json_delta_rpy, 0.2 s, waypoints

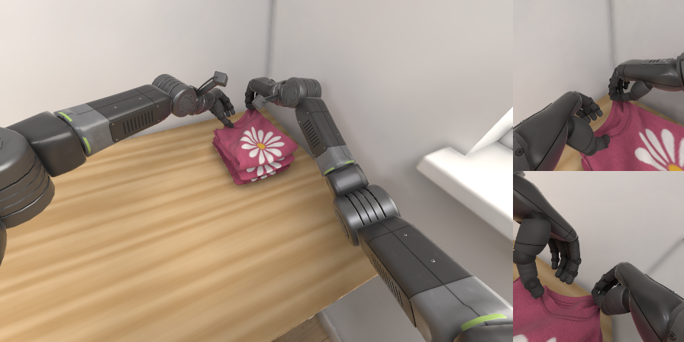R 792 -125 98, 41 23 -88, 82 32 47, 0, tips 15 47 122, 21 54 125, 3 54 125, -13 49 122, -28 51 109. L 744 -54 93, 9 -51 -86, -98 11 -16, 37, tips 15 -21 124, 21 -73 126, 4 -73 125, -12 -74 122, -28 -76 109. Base. Camera 165 -16 479, 67 -14 -73, -18 -98 3

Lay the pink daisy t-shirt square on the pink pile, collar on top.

{"right": {"position": {"x": -1.2, "y": 1.0, "z": 0.1}, "rotation": {"roll": -0.3, "pitch": 0.6, "yaw": -0.4}, "thumb": {"thumb_x": 1.5, "thumb_y": 11.1, "thumb_z": -5.3}, "index": {"index_x": -0.9, "index_y": -9.8, "index_z": -4.3}, "middle": {"middle_x": 1.0, "middle_y": -5.1, "middle_z": -2.4}, "ring": {"ring_x": 0.0, "ring_y": 0.8, "ring_z": 0.0}, "little": {"little_x": 0.1, "little_y": 0.4, "little_z": 0.0}}, "left": {"position": {"x": 1.4, "y": -0.5, "z": -14.7}, "rotation": {"roll": -0.3, "pitch": 0.1, "yaw": -0.1}, "grip": 0.38, "thumb": {"thumb_x": 0.1, "thumb_y": 0.2, "thumb_z": 0.0}, "index": {"index_x": 0.0, "index_y": -0.1, "index_z": 0.0}, "middle": {"middle_x": 0.0, "middle_y": -0.1, "middle_z": 0.0}, "ring": {"ring_x": 0.0, "ring_y": -0.1, "ring_z": 0.0}, "little": {"little_x": 0.0, "little_y": -0.2, "little_z": 0.0}}, "base": {"forward": 0.1, "left": -0.2, "turn_left": 0.0}}
